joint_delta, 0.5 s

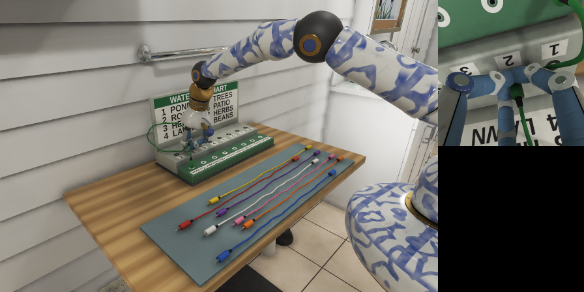R joints -31 57 -17 60 19 49 -45, 684 255 67, 26 11 -96, 51 83 23, 0, tips 0 -3 141, 7 3 143, -10 -3 143. Torso joints 516. Base. Camera -53 631 446, 76 -50 -42, -56 -83 -1

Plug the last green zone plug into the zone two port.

R501514499479499506504506t500489506i501502504m502507504 B500500500
